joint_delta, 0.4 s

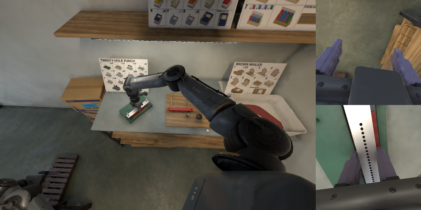R joints 79 32 -109 57 -64 6 38, 586 -325 63, 0 1 -100, -98 18 0, 32. L joints 34 6 -3 74 19 -109 16, 603 303 151, 0 0 -100, 58 -82 0, 94. Torso joints 574. Base. Camera 199 -56 813, 30 -44 -85, -82 -57 0

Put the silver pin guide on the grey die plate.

R495497500494504500498515 B500500500
